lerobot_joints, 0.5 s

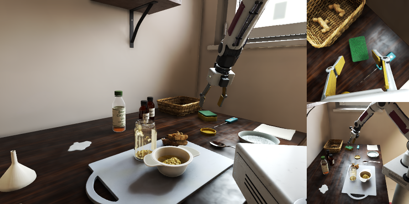R joints -10 43 93 6 19 -10, 680 126 90, 40 11 -91, 26 -97 0, 88. Camera -208 343 275, 98 7 -21, 8 -100 2
{"j1.pos": -10.0, "j2.pos": 42.9, "j3.pos": 93.2, "j4.pos": 5.9, "j5.pos": 19.5, "j6.pos": -10.0, "grip.pos": 61}

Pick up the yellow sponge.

{"j1.pos": -9.7, "j2.pos": 48.9, "j3.pos": 88.3, "j4.pos": 6.5, "j5.pos": 18.3, "j6.pos": -10.7, "grip.pos": 61}
